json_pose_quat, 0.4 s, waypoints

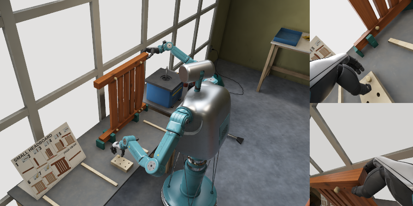R 642 -216 543, 0 94 -34, 100 0 0, 38, tips 15 18 125, 19 72 126, 5 72 125. L 456 356 72, 0 0 -100, -100 1 0, 44, tips 15 -17 124, 21 -76 126, 4 -76 125. Base. Camera -380 1364 1474, 40 -70 -59, -85 -53 6
{"right": {"position": [0.642, -0.216, 0.543], "rotation": [0.406, -0.578, -0.579, -0.406], "gripper": 0.038, "thumb": [0.015, 0.018, 0.125], "index": [0.019, 0.072, 0.126], "middle": [0.005, 0.072, 0.125]}, "left": {"position": [0.456, 0.356, 0.072], "rotation": [0.000, -0.703, 0.711, 0.002], "gripper": 0.044, "thumb": [0.015, -0.017, 0.124], "index": [0.021, -0.076, 0.126], "middle": [0.004, -0.076, 0.125]}, "base": [0.000, 0.000, 0.000]}

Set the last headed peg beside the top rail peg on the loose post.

{"right": {"position": [0.643, -0.215, 0.541], "rotation": [0.406, -0.579, -0.579, -0.405], "gripper": 0.024, "thumb": [0.017, 0.056, 0.112], "index": [0.020, 0.047, 0.118], "middle": [0.005, 0.055, 0.119]}, "left": {"position": [0.456, 0.356, 0.065], "rotation": [0.001, -0.703, 0.711, 0.001], "gripper": 0.036, "thumb": [0.015, -0.023, 0.124], "index": [0.021, -0.069, 0.126], "middle": [0.004, -0.071, 0.125]}}
